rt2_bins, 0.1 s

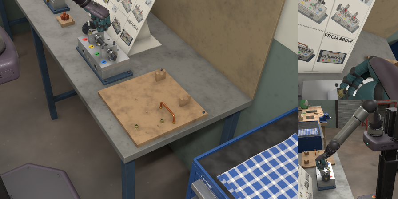R 555 173 116, -1 1 -100, 82 -57 -1, 0, tips 9 39 123, 24 56 125, 6 51 123, -10 43 56, -22 42 51. Base. Camera -12 -1066 971, 41 60 -69, 84 -53 3

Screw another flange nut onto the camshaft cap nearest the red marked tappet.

0 128 128 128 128 128 89 255 128 128 128 128 128 128 128 128 128 128 128 128 128 128 128 128 128 128
